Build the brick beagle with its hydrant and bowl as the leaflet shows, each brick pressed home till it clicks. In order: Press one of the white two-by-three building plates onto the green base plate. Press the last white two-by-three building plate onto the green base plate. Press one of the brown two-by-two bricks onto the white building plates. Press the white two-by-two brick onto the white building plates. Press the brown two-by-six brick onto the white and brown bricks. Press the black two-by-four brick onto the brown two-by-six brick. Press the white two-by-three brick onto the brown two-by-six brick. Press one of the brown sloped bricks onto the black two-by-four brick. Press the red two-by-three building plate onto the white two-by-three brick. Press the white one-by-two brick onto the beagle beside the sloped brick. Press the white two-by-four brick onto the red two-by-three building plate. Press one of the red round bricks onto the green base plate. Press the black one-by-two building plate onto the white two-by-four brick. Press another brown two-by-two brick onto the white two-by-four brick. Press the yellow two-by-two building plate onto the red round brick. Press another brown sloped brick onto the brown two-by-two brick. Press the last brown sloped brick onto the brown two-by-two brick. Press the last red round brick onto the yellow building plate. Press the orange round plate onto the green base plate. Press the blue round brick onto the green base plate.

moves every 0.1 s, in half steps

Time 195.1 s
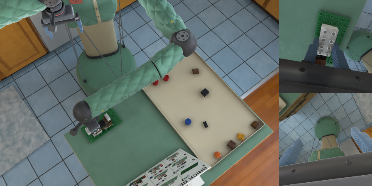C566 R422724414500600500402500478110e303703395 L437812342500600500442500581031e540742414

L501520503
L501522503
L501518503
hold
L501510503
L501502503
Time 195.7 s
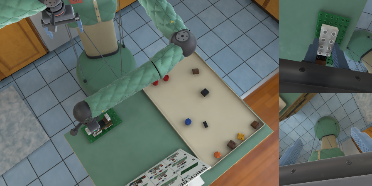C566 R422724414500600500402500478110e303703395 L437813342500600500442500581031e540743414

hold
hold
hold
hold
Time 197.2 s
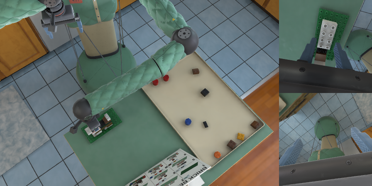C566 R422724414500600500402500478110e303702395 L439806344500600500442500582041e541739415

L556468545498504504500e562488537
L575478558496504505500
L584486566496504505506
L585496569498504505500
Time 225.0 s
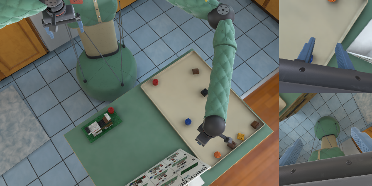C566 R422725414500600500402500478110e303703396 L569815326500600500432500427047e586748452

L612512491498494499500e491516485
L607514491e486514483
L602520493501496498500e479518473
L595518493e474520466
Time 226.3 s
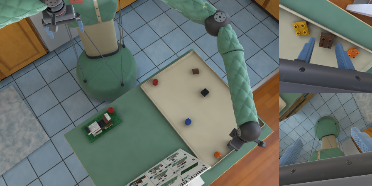C566 R422724414500600500402500478110e302702395 L604825323500600500435500424047e583755448

L495516502500498500500
L493528501499496502500
L493528501
L497518503
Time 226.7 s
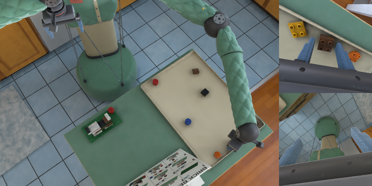C566 R422724414500600500402500478110e302702395 L603830323499600500436500423047e583757448

L497508503
hold
hold
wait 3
L493498501
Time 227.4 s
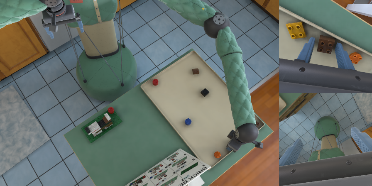C566 R422724414500600500402500478110e302702395 L603831323499600500436500423047e583758448

hold
hold
hold
L499498502
L501498503500500500460
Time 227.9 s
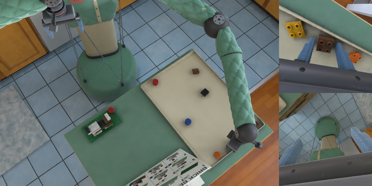C566 R422724414500600500402500478110e302702395 L603831323499600500436500423047e583758448

L501498503500500500460
L498498504500500500460
L497500503499500497468
L497496503
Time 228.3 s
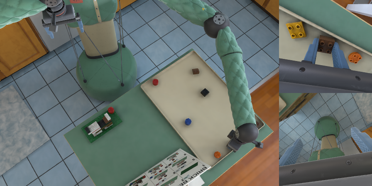C566 R422724414500600500402500478110e302702395 L603831323500600500436500423031e583758448

L497476503500500500500
L490454502
Re502506496 L466442507e494472493
L439442510500502500500
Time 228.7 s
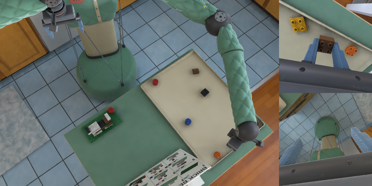C566 R422724414500600500402500478110e302702396 L600823323500600500436500423031e584754450

L415452514500504500500
L399466516
Re503506497 L391476517502504501500e496488494
L390482516502506501500e491486491
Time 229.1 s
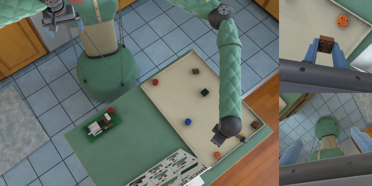C566 R422724414500600500402500478110e302702396 L580815326500600500434500425031e587749453

L390484516500506500500e490492489
L387484517500504500500e486492483
L388482515499504502500
L386484514501506503500
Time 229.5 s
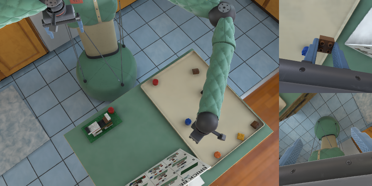C566 R422724414500600500402500478110e302702396 L557811329500600499431500427031e587746453

L387484517502506501500
L389484518500506500500e475490469
L390484516500506500500e470488464
L390484516500506500500e467494461
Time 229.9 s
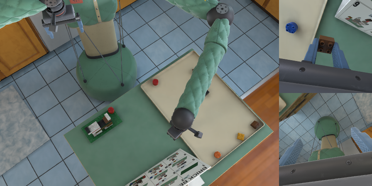C566 R422724414500600500402500478110e302702396 L533808332500600500428500431031e583744448

L387484517500506500500e465498460
L391484517500506500500e464494462
L389486518502506501500e461494460
L389484518502504501500e456494456
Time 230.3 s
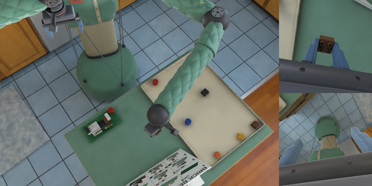C566 R422725414500600500402500478110e302702396 L509805335501600500425500434031e577742442

L390484516500504500500e454496455
L391486517500506500500e451498454
L389484518499506502500e445494451
L391484517499506502500e444494453
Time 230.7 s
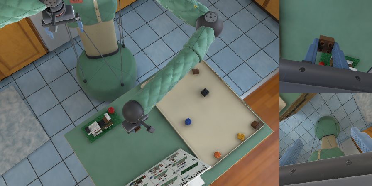C566 R422724414500600500402500478110e302702396 L488802338501600500423501436031e568739433

L390482516500506500500e442492454
L390484516500504500500e436494452
L391486517500504500500e434496453
L393488518500504500500e431498454
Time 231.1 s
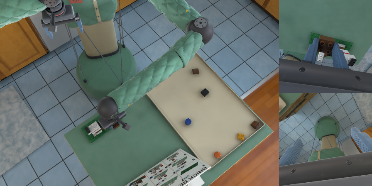C566 R422724414500600500402500478110e302702396 L462798341501600500420500440031e556737424

L396494517500504500500e430502455
L406502514499504502500e438502463
L426518513
L451532511500502500500
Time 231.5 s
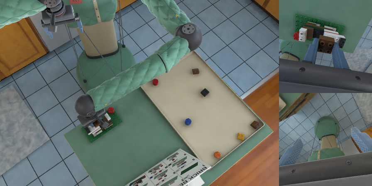C566 R422724414500600500402500478110e302702396 L441798343501600500419500442031e544736417

L480534506
L494530504
L501520503
L501512503
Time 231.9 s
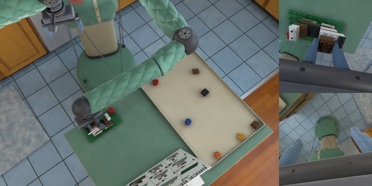C566 R422724414500600500402500478110e302702396 L438805344501600500418501442031e542740415

hold
L503502503
hold
hold
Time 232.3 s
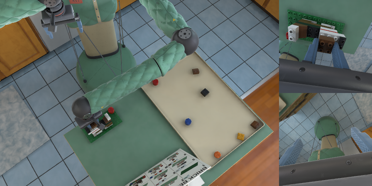C566 R422724414500600500402500478110e302702396 L438805344501600500418500442031e542740415

L502500501
hold
hold
L504502502
L505504502
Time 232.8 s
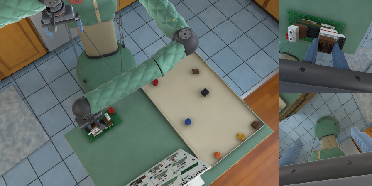C566 R422724414500600500402500478110e302702396 L438805343501600500418501442031e542740415

L505504502
L504504502
L501504503
L501506503
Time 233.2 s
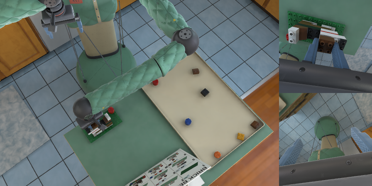C566 R422724414500600500402500478110e302702396 L439806343501600500419501442031e542741415

hold
L501504503
hold
hold
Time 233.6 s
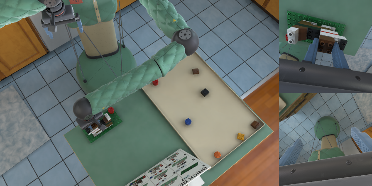C566 R422724414500600500402500478110e302702396 L439807343501600500419501442031e542741415

hold
hold
hold
L504502502
L505502502
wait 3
L501506503
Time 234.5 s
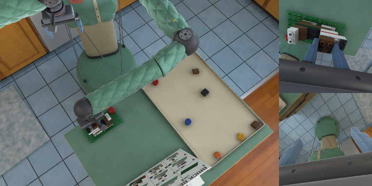C566 R422724414500600500402500478110e302702396 L439807343501600500419500442031e543742415

L501512503
L501514503
L501516503
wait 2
L501506503
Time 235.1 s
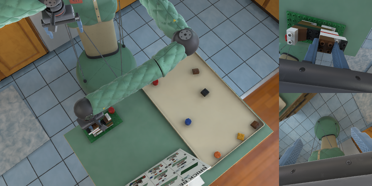C566 R422724414500600500402500478110e302702396 L439808343501600500419500442031e542742415

L501500503
hold
L501500503500500500500
hold
hold
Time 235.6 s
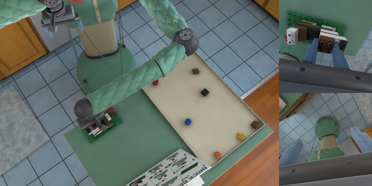C566 R422724414500600500402500478110e302702396 L439808343501600500419500442031e543742415

hold
L500502504
L500506504499500502500
L501508503
L501510503
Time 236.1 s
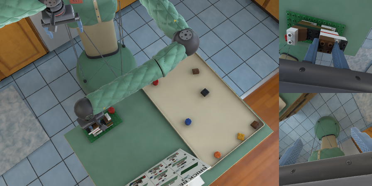C566 R422724414500600500402500478110e302702396 L439808344500600500419500442031e543743415

L501508503
L501504503
L501498503e495496498
hold
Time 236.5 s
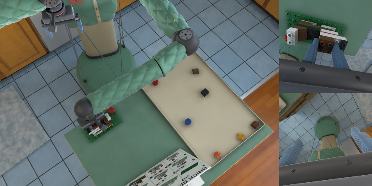C566 R422725414500600500402500478110e302702396 L439808344500600500419500442031e543742415

hold
hold
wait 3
L501498503500500500510
hold
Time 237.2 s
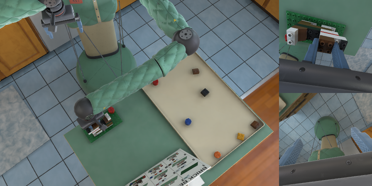C566 R422724414500600500402500478110e302702396 L439808344500600500419500442031e543741415

hold
hold
L505490502
L510468502
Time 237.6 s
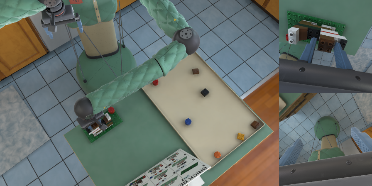C566 R422724414500600500402500478110e302702396 L440806344500600500419500442041e543741416

L530458501500498500500
L563466498499496497500
L594484496495494496500e553488533
L608498494494492495500e560494538
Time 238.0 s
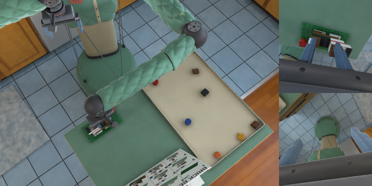C566 R422724414500600500402500478110e302702396 L455800343502600498421500439041e551737421

L613508494494490495506e563506541
L613514494494488495500e560508542
L615514493492488494500e557504543
L615512493493488492500e550504540
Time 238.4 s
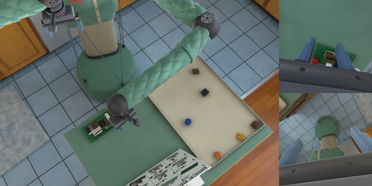C566 R422724414500600500402500478110e302702396 L479802341506600493426500433047e565737431

L613512494493488492500e544506538
L613514494493488492500e544508539
L617514494493488492500e540508538
L615514493493486492500e536508536
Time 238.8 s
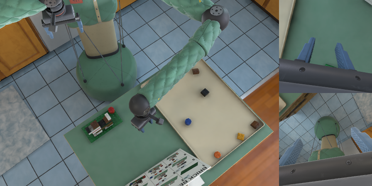C566 R422724414500600500402500478110e302702396 L504805339513599488432500426047e576738441

L615512493492486490500e536504538
L610512495492486490500e531508534
L613512494493486490500e529512533
L615512493493486490500e525506531
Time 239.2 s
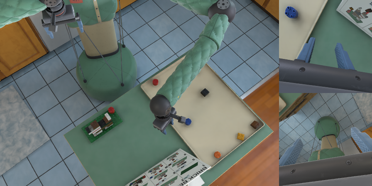C566 R422724414500600500402500478110e302702396 L529808338521597485441500420047e585739451

L617514494493486490500e523508528
L610510495493488490500e520512524
L610512495493488490500e518510523
L612512496494486489500e513506519
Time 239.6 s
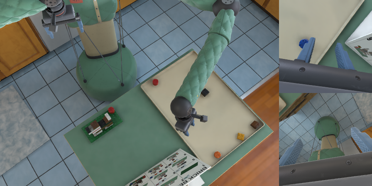C566 R422724414500600500402500478110e302702396 L554810336529594483449500414047e591740459

L610512495494486489500e510508516
L614512495494488489500e509512513
L611510493493488490500e507510510
L610510495493488490500e505512504
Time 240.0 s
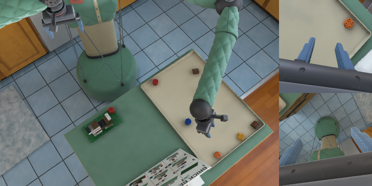C566 R422724414500600500402500478110e302702396 L579813335537591482457500409047e594741464

L612512496496488489500e502514501
L610512495496490489500e500512500
L607514496495490491500e497512492
L603514496497490492500
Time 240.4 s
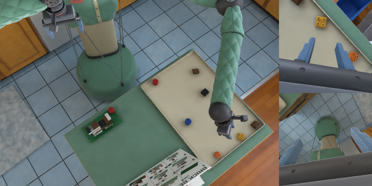C566 R422724414500600500402500478110e302702396 L603816334544588484465500406047e596743467

L589518496497492492500
L567524497
L545526498
L520526500
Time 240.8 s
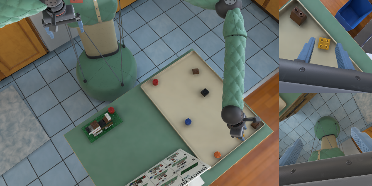C566 R422724414500600500402500478110e302702396 L617821333547587484467500405047e596747467

L504520502
hold
hold
hold
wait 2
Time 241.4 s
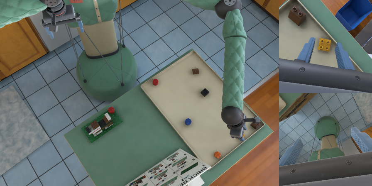C566 R422724414500600500402500478110e302702396 L617823333547587484467500406047e596748467

L496498500
L494498499
hold
hold
hold
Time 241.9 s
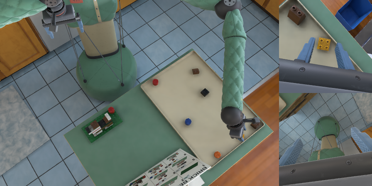C566 R422724414500600500402500478110e302702396 L616823333547587484467500406047e596748466

L498518504500498500500e488504479
L498538504
L497536501
L497522501
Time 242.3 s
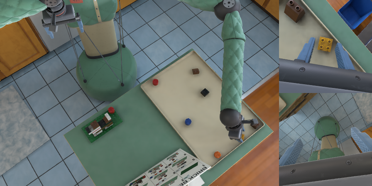C566 R422724414500600500402500478110e302702396 L617829333547587484468500405047e595750465

L497506503
L497502503
hold
hold
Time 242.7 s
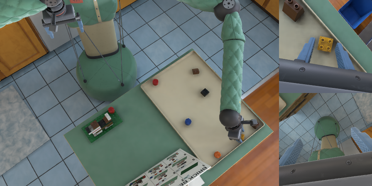C566 R422724414500600500402500478110e302702396 L617830333547587484468500405047e595750465

L497500501500500500460
L497498501500500500460
L497498503500500500460
L498498504500500500466
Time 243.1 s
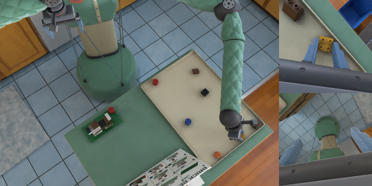C566 R422724414500600500402500478110e302702396 L616830333547587484468500405031e595750465

L498496504
L497476503
L489454504
L465444509499502497500
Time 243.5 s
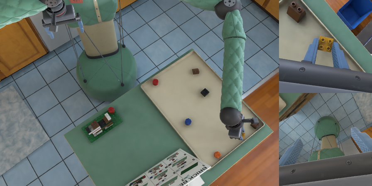C566 R422724414500600500402500478110e302702396 L615824333547587484468500405031e596748466

L438450516501506498500e500476504
L415464523500508500500e500478500
L400478527500508500500e500484504
L392490530500510500500
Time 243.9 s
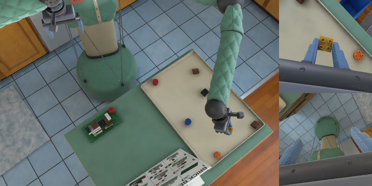C566 R422724414500600500402500478110e302702396 L596817338547586481462500407031e597743470

L390494529502512501500
L390496529502512501500e494496489
L390498529502512501500e490494482
L388498529499512502500e490498482
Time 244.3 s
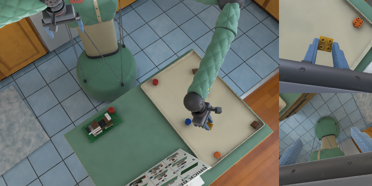C566 R422724414500600500402500478110e302702396 L573816344545586477454500411031e598742471

L390500529500512500500e487500476
L390496529500512500500e487496476
L390498529502514501500e483498470
L391498528502514501500e480494467
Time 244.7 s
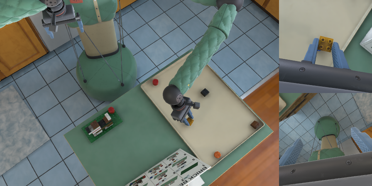C566 R422724414500600500402500478110e302702396 L550816350542587473445500416031e596741468

L388498529500514500500
L388496529500514500500
L390496529500514500500e474498460
L392498530500512500500e470492456
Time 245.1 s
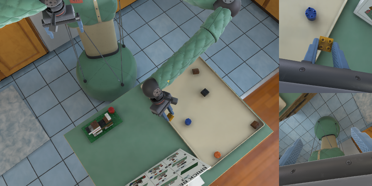C566 R422724414500600500402500478110e302702396 L526815355539586468437500422031e592740461

L390496529502514501500e467498452
L388498530502514501500e462498448
L390498529500512500500e460498447
L390498529500512500500e457498445
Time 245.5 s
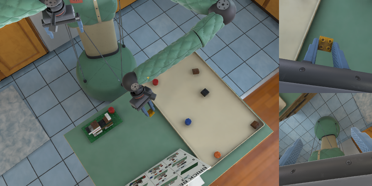C566 R422724414500600500402500478110e302702396 L502814361536586465430500429031e585739451

L392496530499514502500e450498445
L393496528500512500500e450496445
L392498530500512500500e445500442
L389498531500512500500e441502441
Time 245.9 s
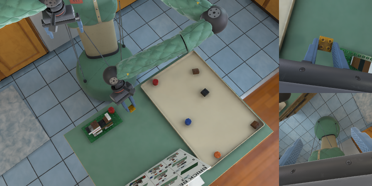C566 R422724414500600500402500478110e302702396 L482814366533586462424500435031e574738440

L393500528500512500500e437502441
L396504526500510500500e432504441
L404512523500508500500e437512445
Re503510493 L432524511500506500500e448520459
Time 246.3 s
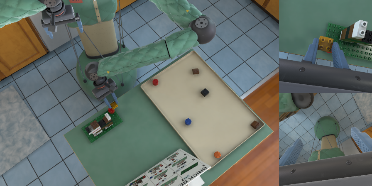C566 R422724414500600500402500478110e302702396 L458815371530586459419500441031e561738427

L456536500e463524470
L483536494e481524485
L501522492e497516497
L506518496e506514501
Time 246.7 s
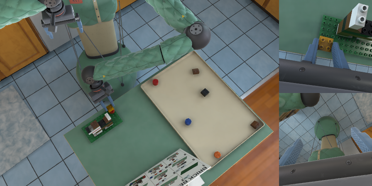C566 R422724414500600500402500478110e303703395 L455821370530586459419500442031e556742423

L504512500e502510501
Le498504499
hold
hold
